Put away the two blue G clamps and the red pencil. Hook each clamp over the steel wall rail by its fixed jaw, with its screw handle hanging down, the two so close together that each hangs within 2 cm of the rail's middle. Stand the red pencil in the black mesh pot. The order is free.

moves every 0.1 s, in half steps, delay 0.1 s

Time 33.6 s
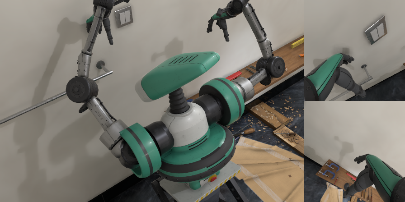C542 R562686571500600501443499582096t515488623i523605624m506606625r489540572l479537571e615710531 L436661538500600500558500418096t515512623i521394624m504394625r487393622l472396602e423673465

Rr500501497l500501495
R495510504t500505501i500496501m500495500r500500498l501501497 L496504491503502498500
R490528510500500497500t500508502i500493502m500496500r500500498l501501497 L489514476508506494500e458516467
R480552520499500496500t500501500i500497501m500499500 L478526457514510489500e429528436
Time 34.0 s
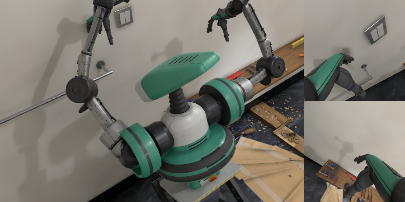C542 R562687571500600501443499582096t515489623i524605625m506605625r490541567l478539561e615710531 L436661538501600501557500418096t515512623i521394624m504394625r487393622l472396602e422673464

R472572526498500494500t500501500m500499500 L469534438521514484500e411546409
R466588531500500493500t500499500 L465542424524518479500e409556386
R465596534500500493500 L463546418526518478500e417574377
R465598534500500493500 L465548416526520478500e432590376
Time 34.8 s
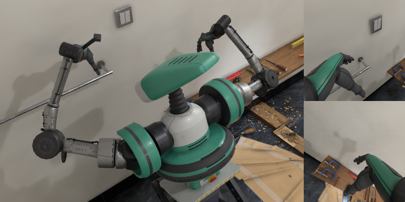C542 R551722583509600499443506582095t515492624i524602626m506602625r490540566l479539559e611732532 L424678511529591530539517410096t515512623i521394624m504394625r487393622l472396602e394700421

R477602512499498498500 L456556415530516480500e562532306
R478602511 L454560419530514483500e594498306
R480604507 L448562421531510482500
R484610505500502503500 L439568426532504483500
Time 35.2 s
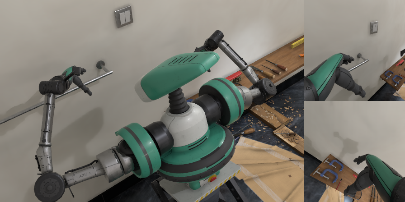C542 R546746587510599498443507582094t515492624i524602626m506602625r490540566l479539559e610745525 L414691493546577545531533411096t515512623i521394624m504394625r487393622l472396602e410707375

R484612502499502506500 L431570429534496485500e594518409
R485610496499500506500 L429574433533492488500e568550444
R487608492499500506500 L429576436533490490500e551578464
R487608492499500506500 L430578440530488493500e544590475
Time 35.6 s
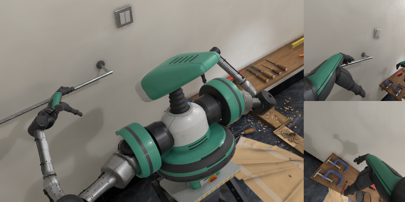C542 R543767587508600497443507582094t515492624i524602626m506602625r490540566l479539559e609754518 L403703481551561560537548420096t515512623i521394624m504394625r487393622l472396602e424711363

R488610494499500506500e496520468 L430580447528484494500e540596490
R489610496501500504500e496528458 L431582452528482494500e537604502
R489612498501500504500 L429584456526478495500e540612513
R485608504501500504500 L429580456526478495500e536608525
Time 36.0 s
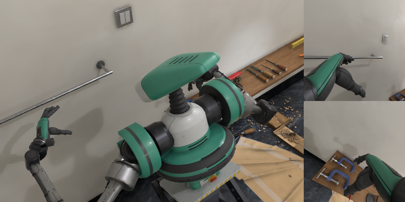C542 R540793586504600496443505582094t515492624i524602626m506602625r490540566l479539559e608762507 L386721469545541579549563439096t515512623i521394624m504394625r487393622l472396602e434737361

R486606508 L429580456526478495500
R488598511501500502500 L429580459526478495500
R490586510 L430578460526476495500
R490570510501500502500 L436574461525478496500
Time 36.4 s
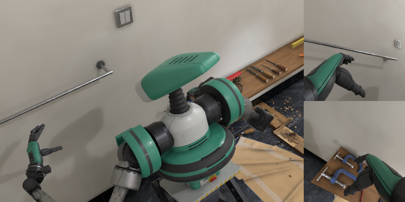C542 R538812587503600496443505582094t515492624i524602626m506602625r490540566l479539559e604766505 L373735462534526590558570458096t515512623i521394624m504394625r487393622l472396602e439751365

R493552510 L445564466522482496500
R496534508 L457550472518486497500
L467538480513488498500
R500502500 L478526487509492498500
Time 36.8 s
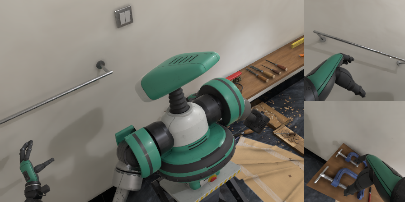C542 R537824589503600496442505582094t515492624i524602626m506602625r490540566l479539559e601769505 L361748456522510597564573478096t515512623i521394624m504394625r487393622l472396602e441762374

L490510493
hold
hold
hold
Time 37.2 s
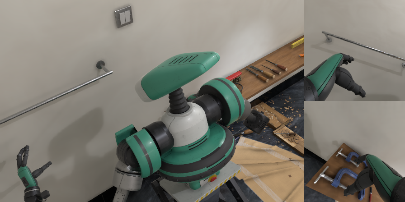C542 R537824589503600497442504582094t515492624i524602626m506602625r490540566l479539559e601769505 L358751454519505598566573483096t515512623i521394624m504394625r487393622l472396602e441765376

L500500500
hold
R502502499
R503508498
R506510498
R506510498
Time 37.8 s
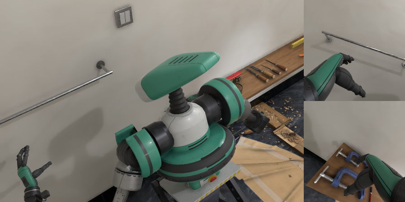C542 R537825589503600497442504582094t515492624i524602626m506602625r490540566l479539559e601769504 L358751454519506598566573483096t515512623i521394624m504394625r487393622l472396602e441765376

R504510499
R503512498
R503512498
R503512498500502500500
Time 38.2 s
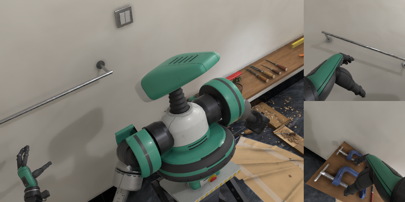C542 R538828588502600497443504582094t515492624i524602626m506602625r490540566l479539559e601769503 L358751454519506598566573483096t515512623i521394624m504394625r487393622l472396602e441765376

R503510498
R503510498
R504512499
R502512499
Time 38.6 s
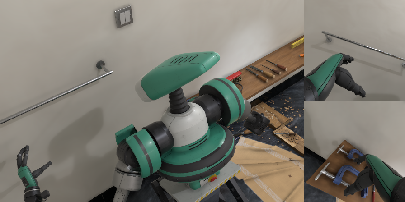C542 R539830588502600497443504582094t515492624i524602626m506602625r490540566l479539559e601770503 L358751454519506598566573483096t515512623i521394624m504394625r487393622l472396602e441765376

R500512500
R500510500
R500512500
R500512500
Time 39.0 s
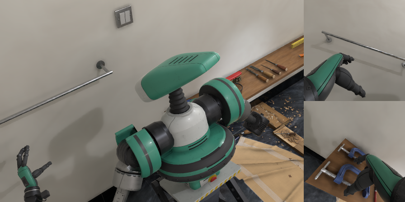C542 R539832588503600496443504582094t515492624i524602626m506602625r490540566l479539559e600770503 L358751454519506598566573483096t515512623i521394624m504394625r487393622l472396602e441765376

R500512500
R500510500
R500510500
R500510500
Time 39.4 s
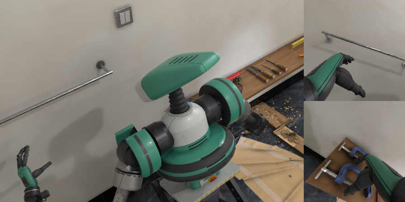C542 R539835588503600497443504582094t515492624i524602626m506602625r490540566l479539559e599771502 L358751454519506598566573483096t515512623i521394624m504394625r487393622l472396602e441765376

R500512500
R500512500
R500512500
R500498500
